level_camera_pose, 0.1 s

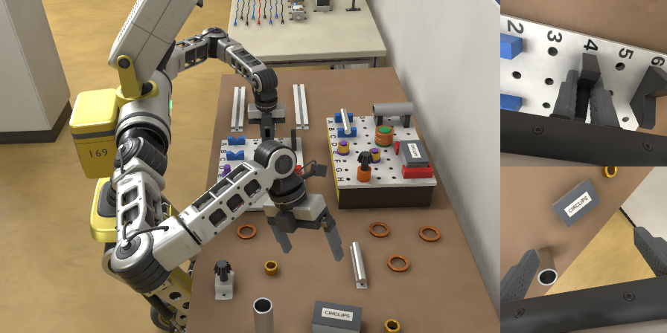R 72 752 700, 30 94 -17, 78 -34 -53, 110. L -2 934 1341, 0 100 0, 100 0 -2, 15. Base. Camera 976, -4 61 79, 100 6 0
R518688425530594483578466447110 L500734585500600500600500498015 B500500500

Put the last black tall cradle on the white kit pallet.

L500736585500600500600500498000
